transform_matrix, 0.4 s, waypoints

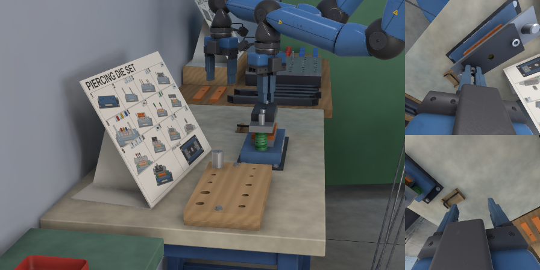R 600 -241 157, 0 0 -100, 78 -62 0, 70. L 476 -56 139, 0 -1 -100, 83 55 0, 12. Base. Camera 579 1573 513, 4 -96 -28, -100 -4 -1
right matrix: 0.622 0.783 0.000 0.600 0.783 -0.622 0.004 -0.241 0.003 -0.002 -1.000 0.157; gripper: 0.070
left matrix: -0.552 0.834 0.002 0.476 0.834 0.552 -0.005 -0.056 -0.005 -0.001 -1.000 0.139; gripper: 0.012
base: 0.000 0.000 0.000

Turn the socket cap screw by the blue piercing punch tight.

left matrix: 0.347 0.938 -0.002 0.476 0.938 -0.347 -0.005 -0.055 -0.005 0.000 -1.000 0.139; gripper: 0.000
